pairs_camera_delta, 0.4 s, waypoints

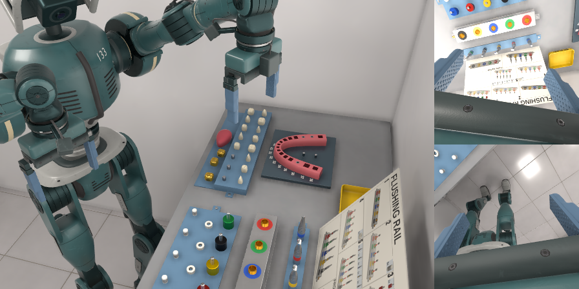R -295 66 826, 3 79 62, -67 47 -58, 110. L 70 -81 816, 3 79 61, 67 -47 58, 110. Base. Camera 923, -3 -79 -62

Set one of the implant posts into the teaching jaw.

R: position x=+0 y=+0 z=+0 | L: position x=+0 y=-1 z=+18 rotation rx=-0.3 ry=+0.3 rz=-0.3 | base forward=+0 left=+0 turn_left=+0.0
